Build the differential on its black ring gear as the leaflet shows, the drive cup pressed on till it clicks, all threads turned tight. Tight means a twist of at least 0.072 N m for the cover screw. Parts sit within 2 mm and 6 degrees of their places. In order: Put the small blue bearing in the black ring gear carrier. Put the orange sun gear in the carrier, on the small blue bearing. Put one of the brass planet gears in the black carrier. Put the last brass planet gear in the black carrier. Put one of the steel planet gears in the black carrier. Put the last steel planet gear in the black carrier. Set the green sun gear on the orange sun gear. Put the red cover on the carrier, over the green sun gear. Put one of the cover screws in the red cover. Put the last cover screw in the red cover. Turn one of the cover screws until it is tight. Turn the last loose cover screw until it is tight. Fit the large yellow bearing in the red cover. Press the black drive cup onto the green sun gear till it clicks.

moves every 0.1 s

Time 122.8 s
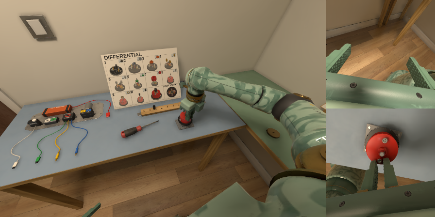C545 R534611343500600500575500566013e599563313 L450654260545551573588491453110e411592157

R500500500500489500500
R499499498500533500500
R498499498500556500500
R497499498499561500500
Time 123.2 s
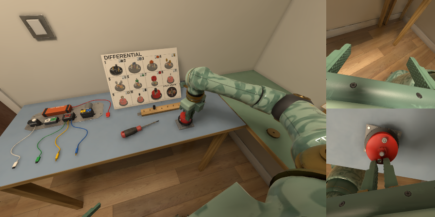C545 R533611343500600501583500556008e599563313 L450654260545551573588491453110e411592157

R497500499499561500500
R497500500500561501500
R497500500500560500497
R498500500499552500505
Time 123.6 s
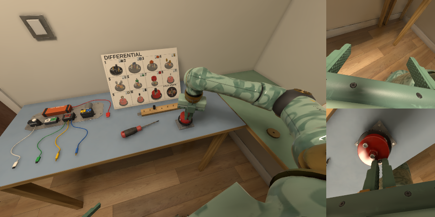C545 R532611343500600501596500471008e598560315 L450654260545551573588491453110e411592157

R500500500499512500500
R500500500500498500500
hold
hold
